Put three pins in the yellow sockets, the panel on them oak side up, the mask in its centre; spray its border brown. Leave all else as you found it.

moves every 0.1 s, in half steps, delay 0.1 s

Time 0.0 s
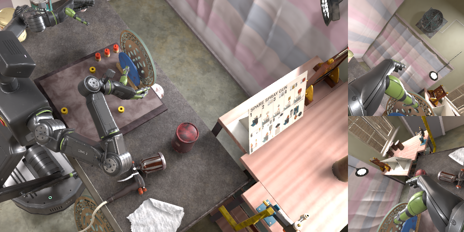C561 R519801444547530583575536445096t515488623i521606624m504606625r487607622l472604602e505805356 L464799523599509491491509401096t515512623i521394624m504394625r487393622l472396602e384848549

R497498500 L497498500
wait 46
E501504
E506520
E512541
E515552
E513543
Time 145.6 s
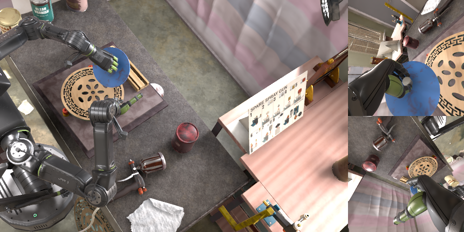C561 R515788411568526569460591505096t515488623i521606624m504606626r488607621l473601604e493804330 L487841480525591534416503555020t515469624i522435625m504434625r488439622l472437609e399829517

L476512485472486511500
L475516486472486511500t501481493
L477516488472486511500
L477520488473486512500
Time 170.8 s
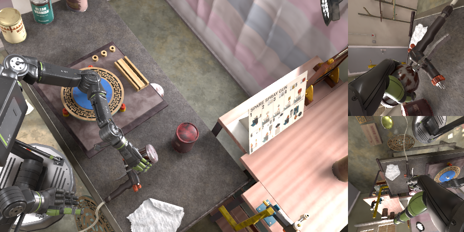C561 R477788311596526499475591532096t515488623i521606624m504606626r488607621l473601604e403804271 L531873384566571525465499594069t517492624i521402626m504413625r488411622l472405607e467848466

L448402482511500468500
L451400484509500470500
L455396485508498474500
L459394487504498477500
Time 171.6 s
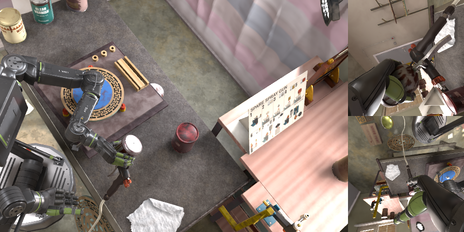C561 R477788311596526499475591532096t515488623i521606624m504606626r488607621l473601604e403804271 L514832377589536529466508594069t516492624i522402626m504413625r488411622l473404607e472836458

L493444495465506484500
L497452494463506484500t501469497i498508502r500503500l499502501
L499458492463506486500
L501460492462506488500
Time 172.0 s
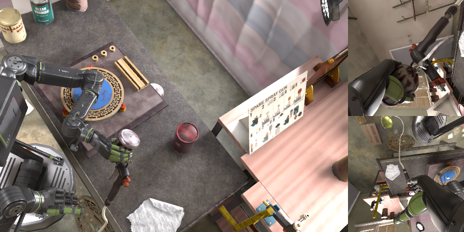C561 R477788311596526499475591532096t515488623i521606624m504606626r488607621l473601604e403804271 L513820375594530517473534590070t514493624i522401626m505414626r488411622l473404606e472838459

L500462490462506488500
L502462488461506486500t504467497m500508499r500502500l499502501
L501462484461506486500e491524485
R497500505500500498500 L503462481461506486500e493520481
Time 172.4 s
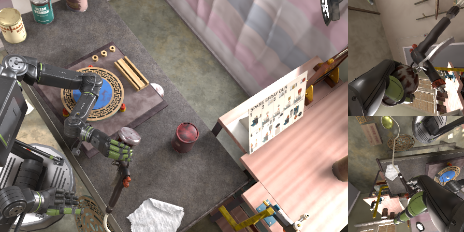C561 R477788311596526499475591532096t515488623i521606624m504606626r488607621l473601604e403804271 L514813371597524505481558579072t512494624i522399626m505414626r488411622l473404606e470843459

R498508511501500492500 L505460481461504486500t506467497i498510502l498502501
R499516518504500485500 L505462481461504486500
R500526526505500479500 L504462477461506486500t508466497m499507499
R499532531506500475500 L506462475461506486500
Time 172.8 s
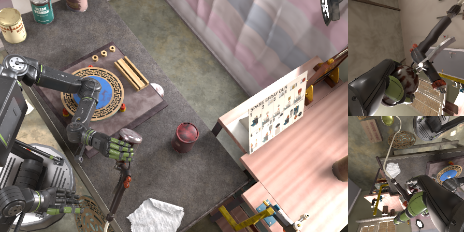C561 R477790312598521499481592533096t515488623i521606624m504606626r488607621l473601604e400806269 L516805366599515497491577563073t512495624i522400626m505415626r488411622l473404606e469847454

R499532531506500475500 L506464477465504487500
R500526526504500477500 L503468481470504491500t509465497i497509502
R500518522503500483500 L502476488477504494500
R499512516502500489500 L501482494481502497500
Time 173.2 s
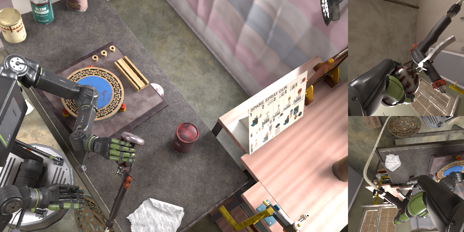C561 R478796318600503499497593537096t515488623i521606624m504606626r488607621l473601604e392811267 L517799360599505490500589545073t513495624i522400626m505415626r488411622l472404607e467851446

L500488500
R497500505
hold
L496492503494500499500t509465496
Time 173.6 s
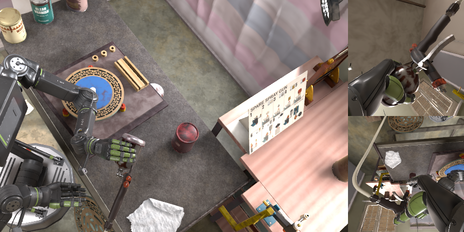C561 R478798319600499498502592538096t515488623i521606624m504606626r488607621l473601604e389812267 L518797359599502489502592540072t514495624i521400626m505415626r488411622l472404607e466851444

L496492503492500499500
L497494505
L497494505492498503500
hold
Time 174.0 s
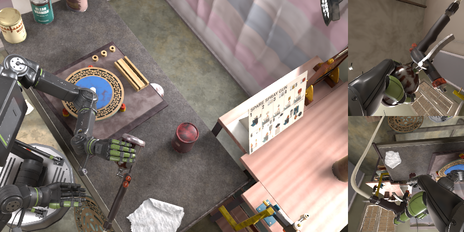C561 R478798319600499499502592538096t515488623i521606624m504606626r488607621l473601604e389812267 L518797358599501489503592539072t515495624i521400626m505415626r488411622l472404607e466852444

L496494503492500501500
L497494505m498507499r499502500l501501500
hold
hold
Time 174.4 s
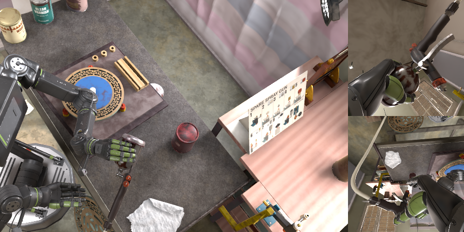C561 R478798319600499499502592538096t515488623i521606624m504606626r488607621l473601604e389812267 L518797358599502489502592538072t516495624i521400626m505415626r488411622l472405607e466852443

Lr500501500l500502501
R497496505
L497492505
hold
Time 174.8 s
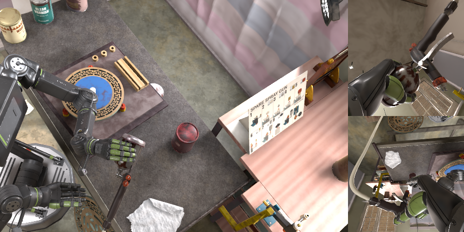C561 R478798319600499499502592538096t515488623i521606624m504606626r488607621l473601604e389812267 L518797359599502489503592538072t517495624i521400626m504415626r488411622l473406607e466852443

Lt506465496l500501500
hold
hold
hold
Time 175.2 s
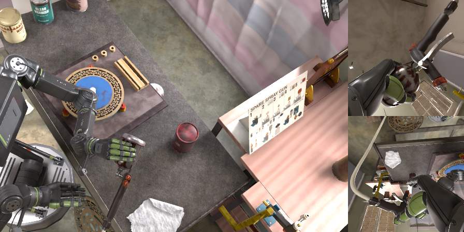C561 R478798319600499499502592538096t515488623i521606624m504606626r488607621l473601604e389812267 L518797359599502489502592538072t517495624i521400626m504415626r488411622l473406607e466852444

Lt504465496 B499499502
B496497510
B490494522
B485491535
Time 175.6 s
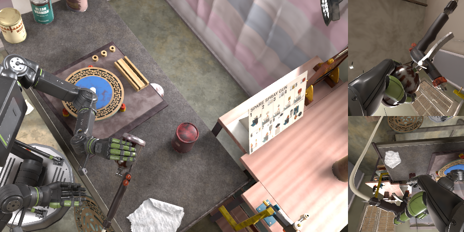C561 R478798320600499500501592538096t515488623i521606624m504606626r488607621l473601604e390812266 L518797360600502490502592538072t517495624i521400626m504415626r488411622l473406607e465852444

B480487547
B476484557
L494494502494500502500t503465497 B473482565
B470480571
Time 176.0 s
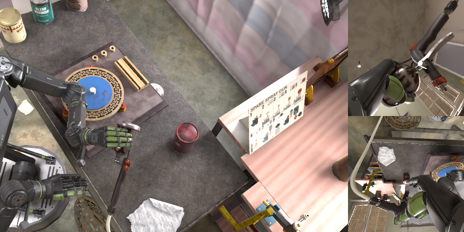C561 R479798330599499513496592538096t515488623i521606624m504606626r488607621l473601604e398812265 L513797375600501503497592538073t517495624i521400626m504415626r488411622l473406607e449852451

B469478575
B468478577
L498494502 B468478579
B468478576
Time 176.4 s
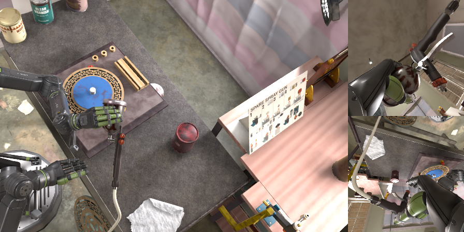C561 R478798347594499534488592536096t515488623i521606624m504606626r488607621l473601604e414812266 L501797398597502525489592536073t516496624i521400626m504415626r488411622l473406607e422852458

B470479572
B472481566
B476484558
B480487549
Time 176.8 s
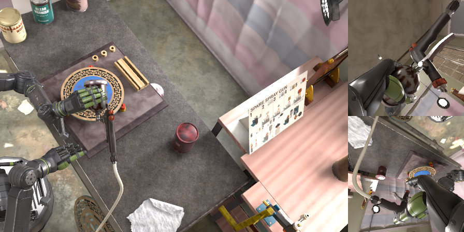C561 R473798363584499554480592533096t515488623i521606624m504606626r488607621l473601604e428812270 L485797417589502545481592533073t515496624i521401626m504415626r488411622l473406607e395852460

B484490539
Lm500507499l499500500 B489493526
B494496512
hold
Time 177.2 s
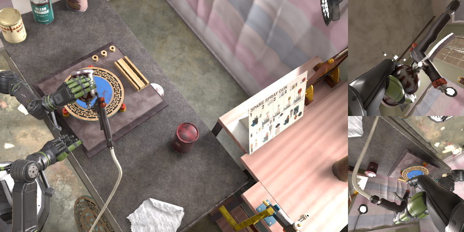C561 R469798371577499563477592530096t515488623i521606624m504606626r488607621l473601604e436812274 L474797427583502556477592531073t515496624i521401626m504415626r488411622l473405607e380852458

hold
L495494501493498496500t507464496i499508501r500503500l499500500
hold
L494492499
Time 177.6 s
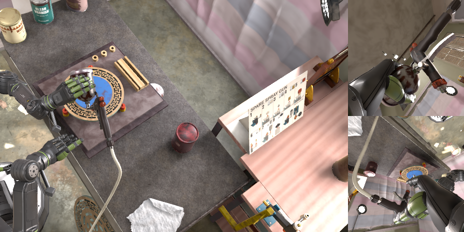C561 R469798371577499564476592530096t515488623i521606624m504606626r488607621l473601604e436812274 L474797427583502556477593530073t514495624i521400626m504415626r488411622l473405607e379852458

hold
hold
hold
hold
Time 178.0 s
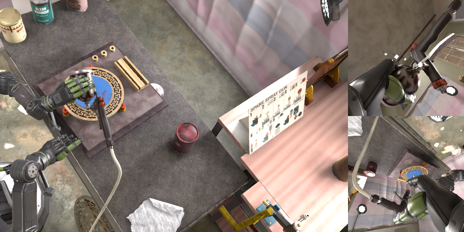C561 R469798371577499564477592530096t515488623i521606624m504606626r488607621l473601604e436812273 L474797427583502556477593530073t514496624i521400626m504415626r488411622l473405607e379852457

hold
Lt508464496m499506499r500502500l498499500
hold
hold
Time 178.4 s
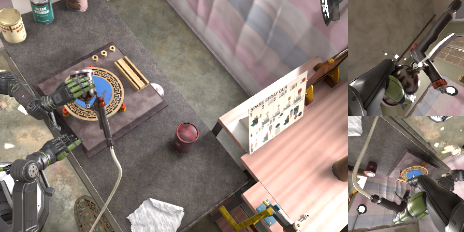C561 R469798371577499564476592530096t515488623i521606624m504606626r488607621l473601604e436812274 L474797427583502556477593530073t514496624i522400626m504415626r488411622l473404607e379852457

Lm499507499l501501500
hold
hold
Lt509464497r499503500l500503502
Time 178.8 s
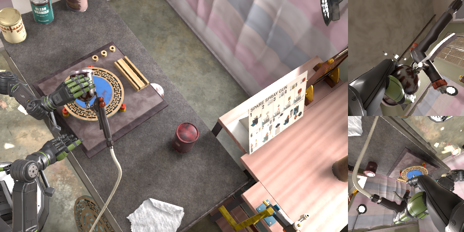C561 R469798371577499564477592530096t515488623i521606624m504606626r488607621l473601604e436812273 L474797427583502556477593530073t514496624i522400626m504415626r488411622l472405607e379852457

hold
hold
hold
hold
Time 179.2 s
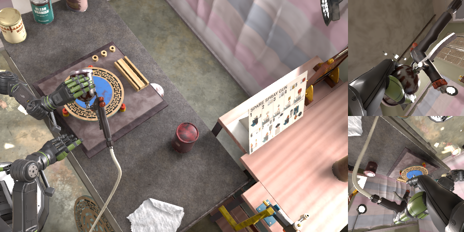C561 R469798371577499564477592530096t515488623i521606624m504606626r488607621l473601604e436812273 L474797427583502556477593530073t515496624i522400626m504415626r488411622l472407608e379852457

hold
hold
hold
hold
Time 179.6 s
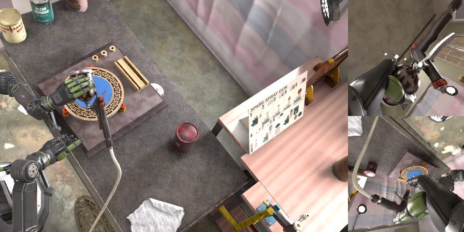C561 R469798371577499564477592530096t515488623i521606624m504606626r488607621l473601604e436812273 L474797427583502556477593530073t515496624i522400626m504415626r488411622l472407608e379852457

hold
hold
Lt509464496i497508501l501500500
hold
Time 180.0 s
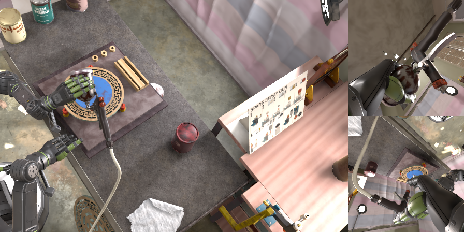C561 R469798371577499564477592530096t515488623i521606624m504606626r488607621l473601604e436812273 L474797427583502556477593530073t515496624i522400626m504415626r488411622l472407608e379852457

hold
hold
hold
hold
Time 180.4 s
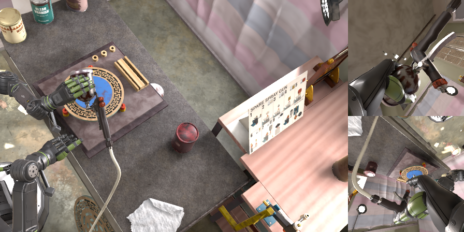C561 R469798371577499564477592530096t515488623i521606624m504606626r488607621l473601604e436812273 L474797427583502556477593530073t516496624i521400626m504415626r488411622l473406607e379852457

hold
hold
R511496513 L496494495493496491500
R530496527 L496494491491494488500
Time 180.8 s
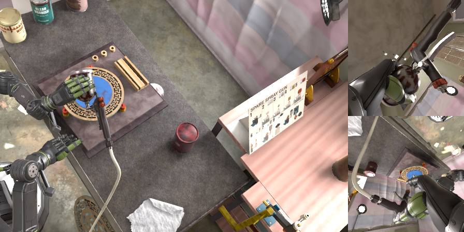C561 R469798371577499564477592530096t515488623i521606624m504606626r488607621l473601604e436812273 L474797427583502556477593530073t516496624i521400626m504415626r488411622l473406607e379852457

R551496543498502499500 L499494490489494487500
R562496552 L499492495491496488500
R560494552501502498500 L495492497493498491500
R553496548 L494492499494498494500
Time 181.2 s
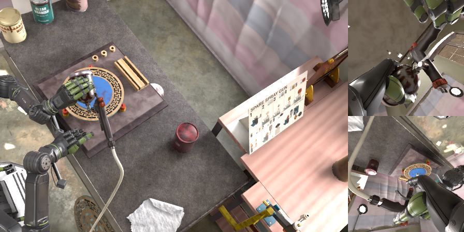C561 R480797379577499563477593530096t515488623i521606624m504606626r488607621l473601604e443813283 L474797425581498559483595527073t516496624i521400626m504415626r487411622l473406607e381853453

R545496541
R538496534t500505501i500495501m500495499r500494500l499500500 Lt507464496r500502500l499500500
R530496527m500495499
R523496521t500504501m499500500r500496500
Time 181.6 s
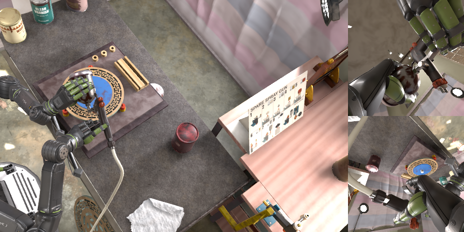C561 R491797388578498563477592531096t515489623i521604625m504605625r488605621l473600604e449814293 L474797425580497559484595527073t516496624i521400626m504415626r488411622l473406607e381854453

R510496511m500499500 Lr500503500l500501501
R498496503
Rm500498500 Ll501500500
Ll500502501
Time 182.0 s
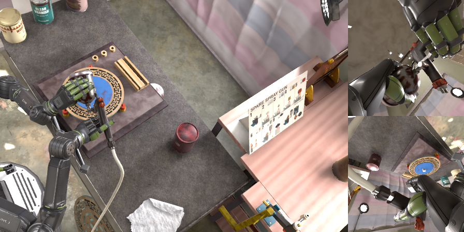C561 R495796391578498563477592531093t515493624i521601625m504602625r488601621l472599605e450814296 L474797425580497559484595527073t515496624i521400626m504415626r488411622l472406608e381854453

hold
Ll500501500
hold
hold
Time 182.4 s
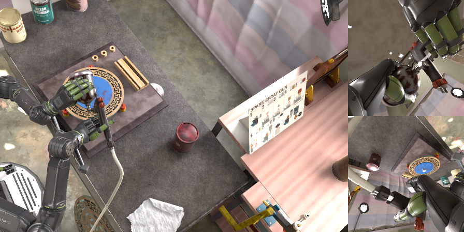C561 R494796391578498563477592531093t515493624i521601625m504601625r488601621l472599605e450814296 L474797425580497559484595527073t516496624i521400626m504415626r488411622l472407608e381854453

L495494501t506464497r500502500l500502501
hold
hold
hold
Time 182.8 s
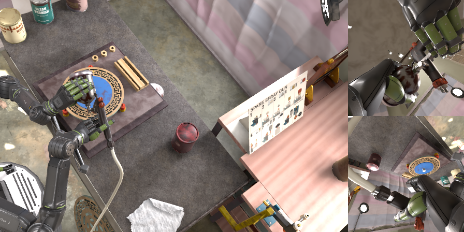C561 R494796391578498563477592531093t515493624i521601625m504601625r488601621l472599605e450814296 L474797425580497559484595527073t516496624i521401626m504415626r488411622l472407608e381854453

hold
hold
hold
hold
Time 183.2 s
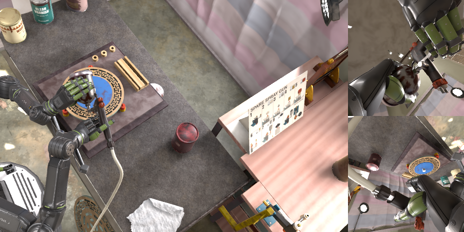C561 R494796391578498563477592531093t515493624i521601625m504601625r488601621l472599605e450814296 L474797425580497559484595527073t515496624i521401626m504415626r488411622l472407608e381854453

hold
hold
hold
hold
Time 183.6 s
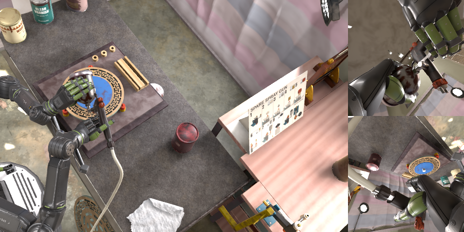C561 R494796391578498563477592531093t515493624i521601625m504601625r488601621l472599605e450814296 L474797425580497559484595527073t515496624i521401626m504415626r488411622l472407608e381854453

hold
hold
hold
hold
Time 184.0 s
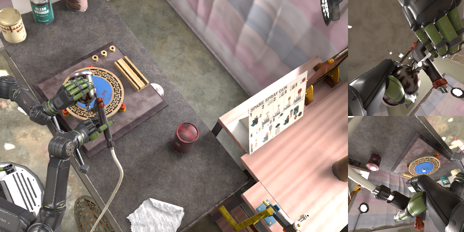C561 R494796391578498563477592531093t515493624i521601625m504601625r488601621l472599605e450814296 L474797425580497559484595527073t515496624i521401626m504415626r488411622l472407608e381854453

hold
R503496499t500512500i500487500m500487500r500488500l500489504 L503492499
R514496497l500488504 L513494498
R524496496499500497500t500510500i500489500m500488500r500488500l500487502 L523494497494500494500
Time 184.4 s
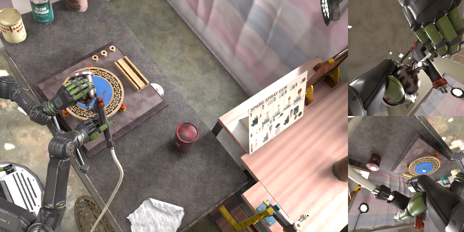C561 R495796391578498563477592531085t515496625i521596626m504597625r488598622l472595607e450814296 L475797425580497559484595527073t515496624i521401626m504415626r488411622l472407608e381853452

R534494495500500496500t500496500i500488500m500488500r500488500l500502499 L532496498495500492500e517474494
R540494499503502495500i500488500m500488500r500488500 L537494501e521460501
R543492502503502495500i500488500m500488500r500501500 L540494508497498493500e523456497
R541490509503500495500i500488500m500488500 L541494513497498493500e521454496
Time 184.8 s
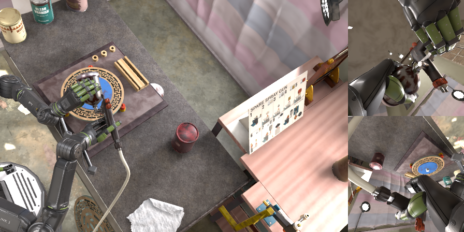C561 R502796390578496563480593531068t514497624i521579625m504580625r487586622l473592608e450815297 L482796424580495559486595528073t516496624i521401626m504415626r488411622l472407608e385848452

R541490513503500495500t501502500i501500500m500498500r500499500l500497501 L539496516497500493500t504464496i499508501m500507499r499503500l500501500e518456497
R538492518503500495500t501515501i500497499r500498500l500495502 L535494523497500493500e515458498
R537492524t501529501i500491498m500499499r500497500l500495502 L534496530497500493500e514460497
R533490531502500497500t502534498i499483496m500493497r500495500l500496501 L532494536497500493500t503464497r500501500e511460497
